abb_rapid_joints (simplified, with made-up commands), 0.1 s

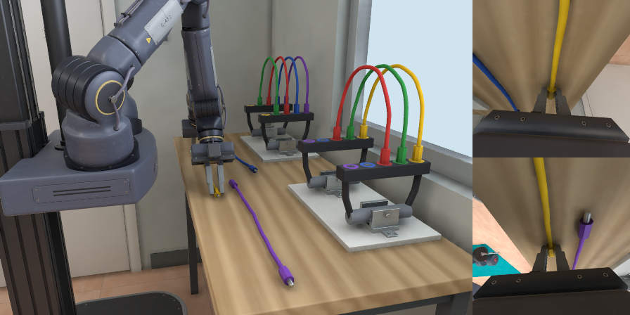R joints -43 62 -13 117 -44 42 -12, 322 -110 15, 0 -50 -87, 100 -1 0, 15. L joints -17 51 -25 130 -86 32 -4, 324 312 15, 0 51 -86, -100 0 0, 15. Torso joints 503. Base. Camera 185 -989 376, 20 93 -30, 98 -22 -1
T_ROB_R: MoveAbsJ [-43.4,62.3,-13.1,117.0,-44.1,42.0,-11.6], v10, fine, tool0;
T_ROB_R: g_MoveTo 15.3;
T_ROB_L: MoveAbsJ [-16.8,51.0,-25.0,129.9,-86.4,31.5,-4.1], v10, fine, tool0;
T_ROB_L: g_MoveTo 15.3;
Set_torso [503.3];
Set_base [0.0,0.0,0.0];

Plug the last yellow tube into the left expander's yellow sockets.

T_ROB_R: MoveAbsJ [-43.5,61.6,-12.9,117.1,-43.9,42.4,-11.9], v30, fine, tool0;
T_ROB_R: g_MoveTo 0.3;
T_ROB_L: MoveAbsJ [-16.8,50.2,-24.9,130.1,-85.5,31.8,-5.3], v40, fine, tool0;
T_ROB_L: g_MoveTo 0.2;
